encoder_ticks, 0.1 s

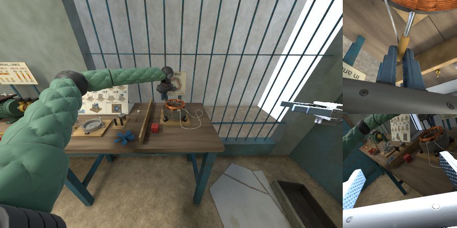R joints 27 39 7 126 -66 71 -9, 603 -254 303, 20 98 -7, 93 -21 -29, 110. L joints 101 45 -101 87 -97 89 -83, 906 350 111, 15 21 -97, -82 57 0, 10. Torso joints 511. Camera 137 38 492, 80 26 -54, 31 -95 1
2359,2495,2133,3480,1299,2856,1950,110,3195,2557,904,3034,939,3065,1101,10,511

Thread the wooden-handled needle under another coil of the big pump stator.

2359,2495,2134,3479,1299,2857,1949,110,3203,2563,894,3052,948,3081,1183,0,511
